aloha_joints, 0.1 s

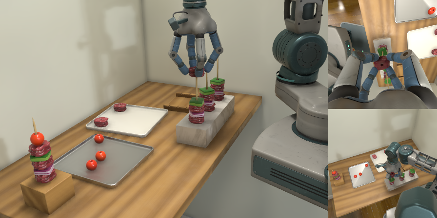R joints 35 -90 -7 110 0 78 89, 365 138 221, 0 -1 -100, 82 -57 0, 34, tips 0 -27 158, 29 0 157, 0 27 157, -30 0 157. Torso joints 510. Base. Camera -252 828 507, 68 -62 -40, -69 -72 -5
[0.616, -1.564, -0.123, 1.911, 0.006, 1.361, 1.546, 0.21, 0.000, -0.027, 0.158, 0.029, 0.000, 0.157, 0.000, 0.027, 0.157, -0.030, 0.000, 0.157, 0.510, 0.000, 0.000, 0.000]

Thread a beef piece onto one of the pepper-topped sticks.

[0.632, -1.573, -0.094, 1.997, 0.000, 1.243, 1.544, 0.12, 0.000, -0.022, 0.156, 0.023, 0.000, 0.155, 0.000, 0.021, 0.154, -0.023, 0.000, 0.155, 0.510, 0.000, 0.000, -0.001]
